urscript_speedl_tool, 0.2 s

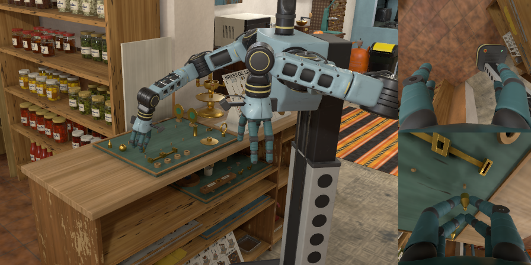R -237 695 1574, -21 97 7, -31 0 -95, 10, tips 19 -12 131, 19 14 131, -19 6 128, -19 -5 128. L 142 416 954, 0 100 0, -16 0 99, 112, tips 19 66 131, 19 -66 131, -19 -66 131, -19 66 131. Base. Camera 751, 1 37 93, 100 -1 0

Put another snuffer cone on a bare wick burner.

speedl(in_tool([-0.011, 0.001, -0.049, 0.00, 0.00, 0.00]), a=5) # right
rq_move(255) # right
set_thumb([0.000, 0.000, 0.000]) # right
set_index([0.000, 0.000, 0.000]) # right
set_middle([0.000, 0.000, 0.000]) # right
set_ring([0.000, 0.000, 0.000]) # right
speedl(in_tool([0.000, 0.000, 0.000, 0.00, 0.00, 0.00]), a=5) # left
rq_move(0) # left
set_thumb([0.000, 0.000, 0.000]) # left
set_index([0.000, 0.000, 0.000]) # left
set_middle([0.000, 0.000, 0.000]) # left
set_ring([0.000, 0.000, 0.000]) # left
set_base([0.000, 0.000, 0.00])
